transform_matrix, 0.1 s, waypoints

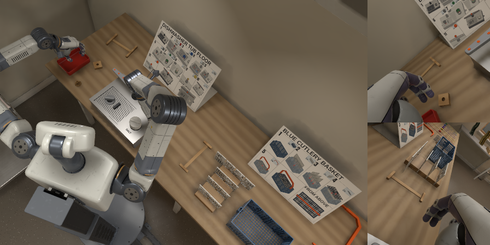R 420 -155 218, 1 0 -100, -44 -90 -1, 39, tips 14 20 124, 24 73 125, 6 74 125, -10 40 66, -21 39 59. L 577 330 218, 0 0 -100, -88 47 0, 46, tips 15 -16 124, 24 -78 125, 6 -77 125, -10 -40 66, -21 -39 59. Base. Camera -139 -394 1478, 41 7 -91, 34 -94 8
right matrix: 0.897 -0.442 0.008 0.420 -0.442 -0.897 0.003 -0.155 0.005 -0.006 -1.000 0.218; gripper: 0.039; thumb: 0.014 0.020 0.124; index: 0.024 0.073 0.125; middle: 0.006 0.074 0.125; ring: -0.010 0.040 0.066; little: -0.021 0.039 0.059
left matrix: -0.467 -0.884 -0.003 0.577 -0.884 0.467 -0.004 0.330 0.005 0.001 -1.000 0.218; gripper: 0.046; thumb: 0.015 -0.016 0.124; index: 0.024 -0.078 0.125; middle: 0.006 -0.077 0.125; ring: -0.010 -0.040 0.066; little: -0.021 -0.039 0.059
base: 0.000 0.000 0.000

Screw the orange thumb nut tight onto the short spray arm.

right matrix: 0.897 -0.442 0.001 0.369 -0.442 -0.897 -0.001 -0.215 0.001 0.000 -1.000 0.221; thumb: 0.014 0.019 0.124; little: -0.021 0.040 0.059
left matrix: -0.474 -0.880 -0.003 0.577 -0.880 0.474 -0.001 0.329 0.002 0.002 -1.000 0.218; index: 0.024 -0.077 0.125; middle: 0.006 -0.078 0.125; little: -0.021 -0.039 0.058
base: 0.000 0.000 -0.001
